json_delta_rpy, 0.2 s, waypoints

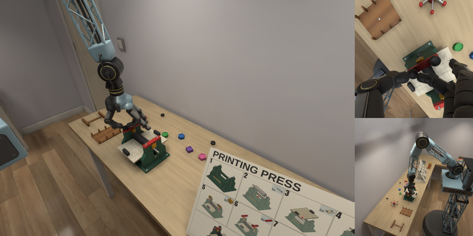R 536 84 145, 0 0 -100, 73 -69 0, 15, tips 0 -22 158, 30 95 176, 0 16 160, -30 106 172. Base. Camera 148 -519 640, 66 50 -56, 58 -81 -3

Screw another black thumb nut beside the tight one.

{"arm": {"position": {"x": -0.3, "y": 0.8, "z": -0.1}, "rotation": {"roll": -0.3, "pitch": 0.0, "yaw": -24.9}, "grip": 0.00, "thumb": {"thumb_x": 0.0, "thumb_y": 6.3, "thumb_z": -3.4}, "index": {"index_x": 0.0, "index_y": -0.1, "index_z": 0.0}, "middle": {"middle_x": 0.0, "middle_y": -9.4, "middle_z": -4.4}, "ring": {"ring_x": 0.0, "ring_y": 2.3, "ring_z": -1.5}}}
